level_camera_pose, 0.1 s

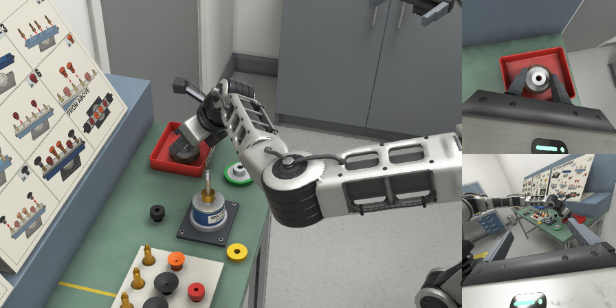R 340 546 1091, -70 7 -71, -70 6 71, 110. L -87 772 950, -47 79 38, 63 0 78, 46. Base. Camera 807, 1 65 76, 100 -1 0
R585637523430507429430506571110 L478693488453579538563500578046 B500500500

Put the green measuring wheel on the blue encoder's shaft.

L478690488
